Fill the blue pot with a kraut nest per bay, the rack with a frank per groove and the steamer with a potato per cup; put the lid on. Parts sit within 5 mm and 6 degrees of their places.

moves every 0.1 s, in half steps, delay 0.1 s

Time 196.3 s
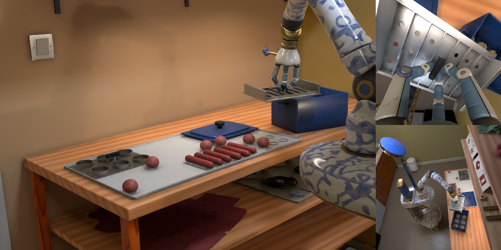C515 R583586695491598517592502540005t500482646i506504645m496503645e588498606

B500459501
B500467500
B499476500
B500486500
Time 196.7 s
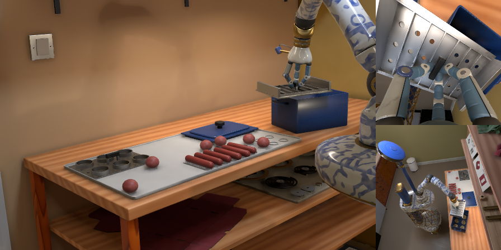C515 R595586706491598516592502540005t500482646i506504645m496504645e601498618

hold
hold
hold
hold
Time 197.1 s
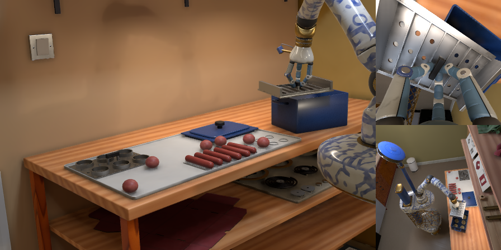C515 R596586707491598517591502540005t500482646i506504645m496503645e604498621

hold
hold
R512498514
R529502532502500501500
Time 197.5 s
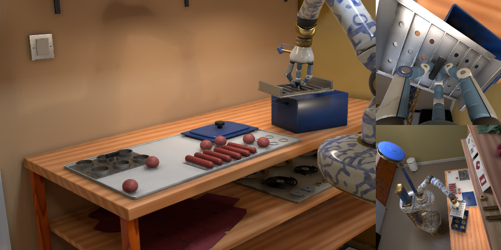C515 R597586708491598517592502540005t500482646i506504645m496503645e604498621

R547506555
R558506570503498502500
R558506570502498504500
R551506560
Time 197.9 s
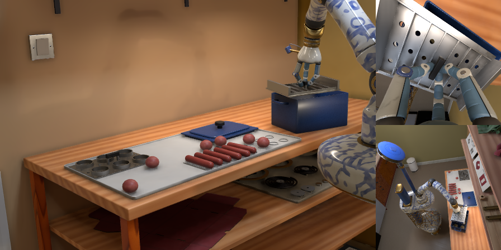C515 R607588721490598518591502541005t500482646i506504645m496503645e607504630

R534512539
R519518515
R507518500
R503520492502500501500
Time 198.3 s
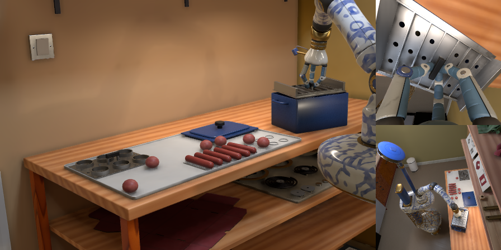C515 R614592728489598518591503541005t500482646i506504645m496504645e611510639

R502522494
R501522498
R500512500
hold
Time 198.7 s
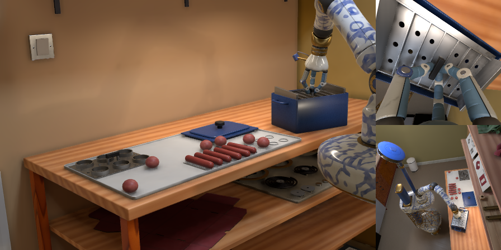C515 R614597727488598518591503541005t500482646i506504645m496503645e611511639

hold
hold
R502512501498500499500
R500528503497500498500
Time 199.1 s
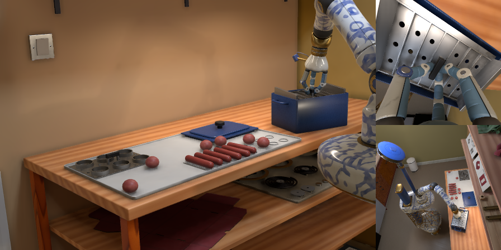C515 R614597727489598518591503541005t500482646i506504645m496503645e611511639

R498544503495500497500m522486481
R498552503495500497500
R499552502495500497500
R499546502495500497500
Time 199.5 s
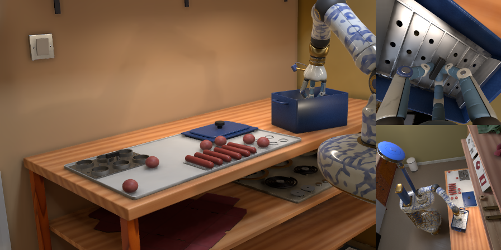C515 R614608728491599514591502541005t500482646i506504645m496504645e610516644

R499534502
R500520500
R501508498
R501502498500500500500t500515493i483490488m517489487
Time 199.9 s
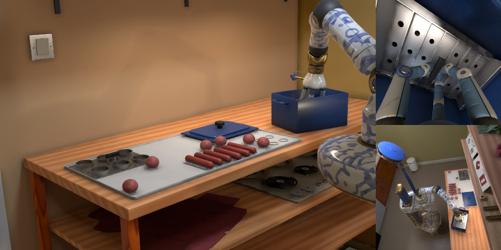C515 R614615728492599512591502541005t500482646i506504645m496504645e609521647

Rt500505498i494496496m506496496
Rt500499500i501500500m499500500
Ri501501500m499501500
R498498499t500499500i501501500m499501500
Rt500498500i501501500m498501500
